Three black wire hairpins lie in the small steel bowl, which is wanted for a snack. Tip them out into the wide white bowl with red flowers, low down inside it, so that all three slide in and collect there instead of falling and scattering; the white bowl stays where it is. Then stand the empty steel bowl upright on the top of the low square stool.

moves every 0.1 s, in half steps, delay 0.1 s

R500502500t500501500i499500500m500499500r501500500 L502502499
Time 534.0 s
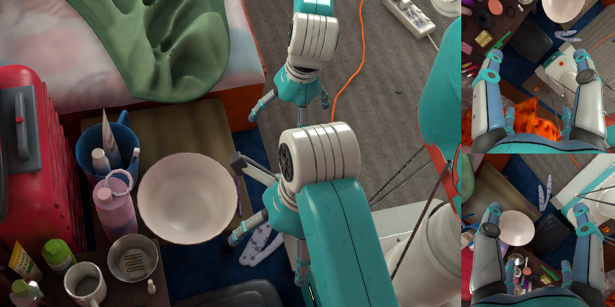C561 R545713391501600499523499403126t500427623i572500623m500572623r428500623e559672461 L532674316500600500475501597126t500573623i573500623m500427623r427500623e555632249

R494506496499500503500t500509500i491500500m500491500r509500500
R485514489500500504500t500512500i488500500m500488500r512500500
R470526480499500509500t500511500i489500500m500489500r511500500 L501500502
R454538471497500514500t500508499i490500499m500490499r510500499
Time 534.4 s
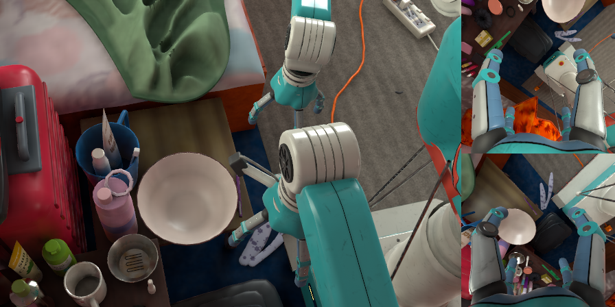C561 R542715389498600499523500403112t500437624i563500624m500563624r437500624e559673460 L532674316500600500475500597126t500573623i573500623m500427623r427500623e555632249

R440546464497500519500t500506500i489500500m500489500r511500500
R431554457496500521500t500505500i489500500m500489500r511500500
R425556453495500524500t500506500i488500500m500488500r512500500
R424558451495500524500t500507500i489500500m500489500r511500500
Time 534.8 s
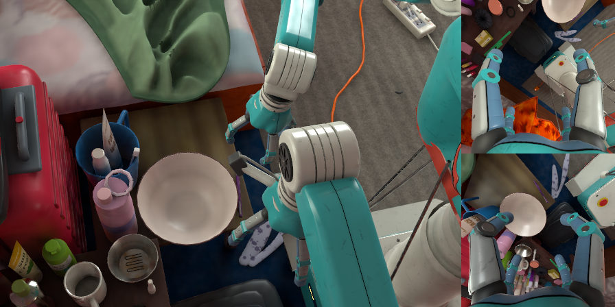C561 R528725381485599496523500403092t500445623i551500623m500551623r449500623e556680453 L532673316500600500475500597126t500573623i573500623m500427623r427500623e555631249

R424558451495502524500t500508500i496500500m500496500r504500500
R424560451495502524500t500508500i495500500m500495500r505500500
R422560452495500524500t500508500
R422558452495500524500t500501500i491500499m500491499r509500499
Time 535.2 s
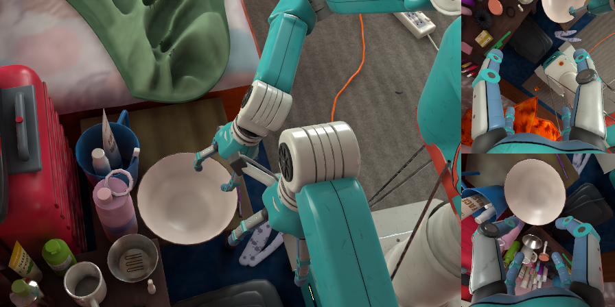C561 R511737370469595493522500403075t500454623i543500623m500543623r457500623e553687443 L532673316500600500475500597126t500573623i573500623m500427623r427500623e555631249

R422558452495500526500t500513498i475500494m500475494r525500494
R424560451495500526500t500505499i494500499m500494499r506500499
R427564454496500521500t500502500i506500501m500506501r494500501
R428568456495502519500t500496501
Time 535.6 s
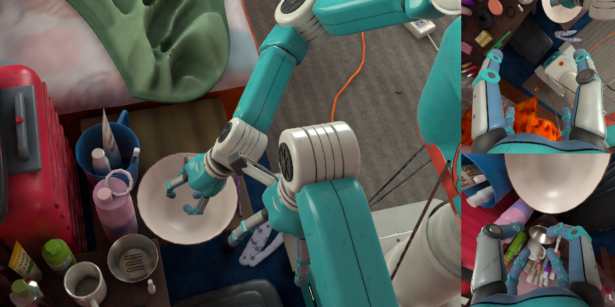C561 R494750359453588490522501403052t500463622i528500621m500528621r472500621e551693431 L532673316500600500475500597126t500573623i573500623m500427623r427500623e555631249

R439568462496502517500
R451562470497500514500i504500500m500504500r496500500
R466552479497500510500
R478540488499500507500
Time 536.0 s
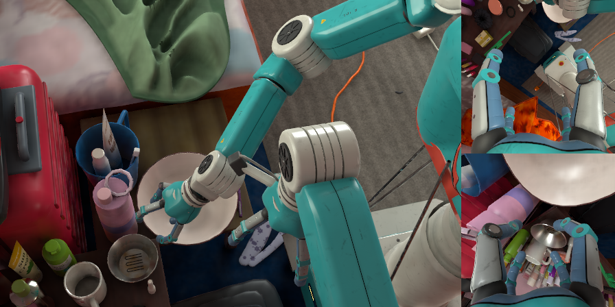C561 R482764352444582489522502402067t500459623i540500623m500540623r460500623e549697416 L532673316500600500475500597126t500573623i573500623m500427623r427500623e555631249

R491524493
R497510497
hold
hold
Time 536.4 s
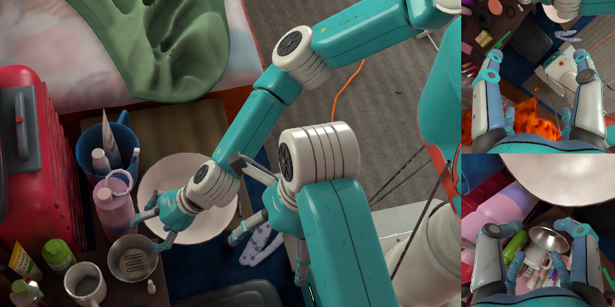C561 R479768350442581489522502402067t500459623i540500623m500540623r460500623e550698411 L532673316500600500475500597126t500573623i573500623m500427623r427500623e555631249

R502504499t500501500i499500500m500499500r501500500
R500514496t500505500i495500500m500495500r505500500
R496524491498502501500
R490532487t500505500i495500500m500495500r505500500
R488538486t500505500i495500500m500495500r505500500
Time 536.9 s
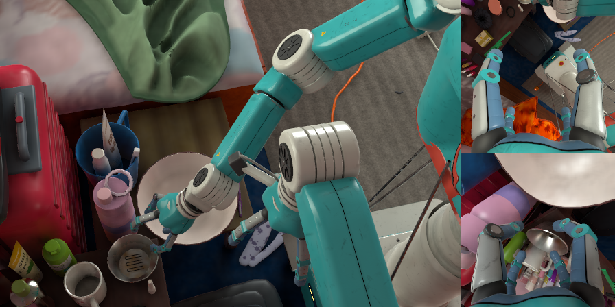C561 R479770349442581488521501402061t500463623i537500623m500537623r463500623e550699409 L532673316500600500475500597126t500573623i573500623m500427623r427500623e555631249

R487536488t500505500i495500500m500495500r505500500
R488532492t500506500i495500500m500495500r505500500
R489524494t500506500i495500500m500495500r505500500
R493522494t500506500i495500500m500495500r505500500
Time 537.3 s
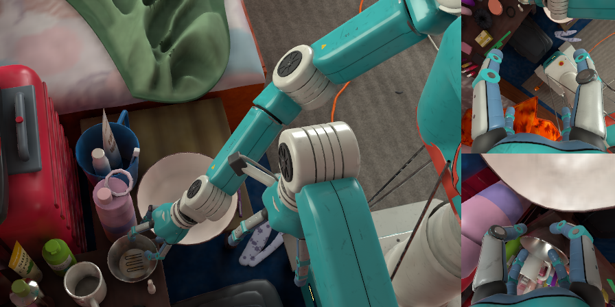C561 R476778347442580488521501402050t500469623i532500623m500532623r468500623e549699399 L532673316500600500475501597126t500573623i573500623m500427623r427500623e555631249

R496514495t500506500i495500500m500495500r505500500
Rt500505500i495500500m500495500r505500500
R501502502t500505500i495500500m500495500r505500500
Rt500505500i495500500m500495500r505500500
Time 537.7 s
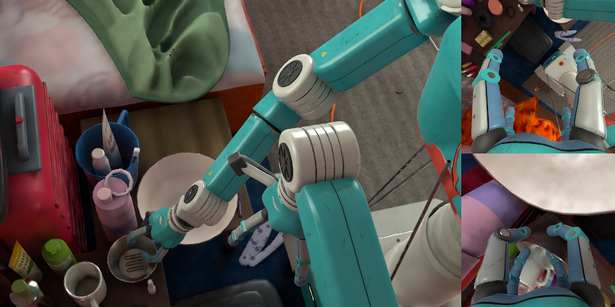C561 R475780346442580488521501402037t500476623i527500623m500527623r473500623e549698394 L532673316500600500475500597126t500573623i573500623m500427623r427500623e555631249

Rt500505500i495500500m500495500r505500500
R501502502t500505500i495500500m500495500r505500500
Rt500505500i495500500m500495500r505500500
R503502501t500505500i495500500m500495500r505500500
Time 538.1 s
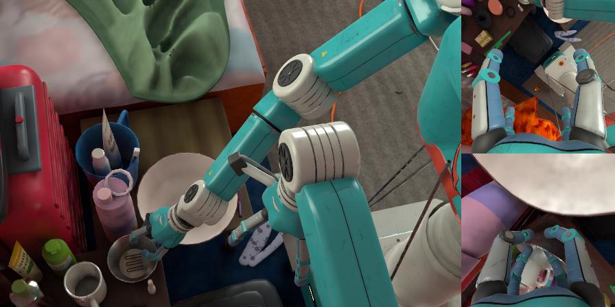C561 R475781346442580488521501402026t500482623i521500623m500521623r479500623e549698395 L532673316500600500475500597126t500573623i573500623m500427623r427500623e555631249

Rt500505500i495500500m500495500r505500500
R501502502t500505500i495500500m500495500r505500500
Rt500505500i495500500m500495500r505500500
Rt500505500i495500500m500495500r505500500
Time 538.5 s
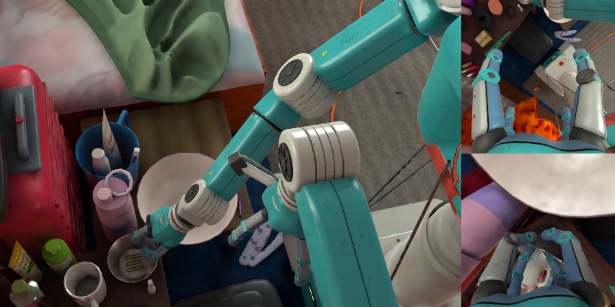C561 R475781346442580488521501402014t500488623i516500623m500516623r484500623e550698395 L532673316500600500475500597126t500573623i573500623m500427623r427500623e555631249

Rt500506500i494500500m500494500r506500500
Rt500506500i494500500m500494500r506500500
Rt500501499i494500499m500494499r501500499
Ri494500499m500499499
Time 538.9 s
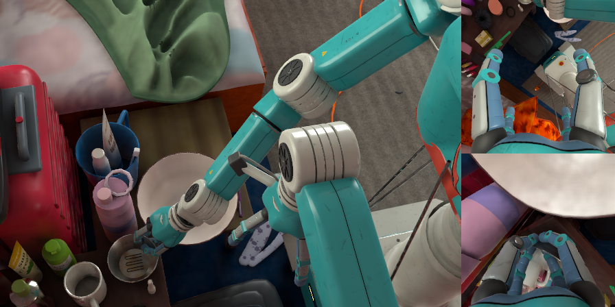C561 R475781346442580488521501402005t500493624i510500624m500511624r488500624e549698395 L532673316500600500475500597126t500573623i573500623m500427623r427500623e555631249

Rt500509495i490500495m500490494r512500494
Rt500522487i475500482m500474482r529500482
Rt500530477i464500465m500462466r539500466
Rt500532472i462500459m500460460r540500460
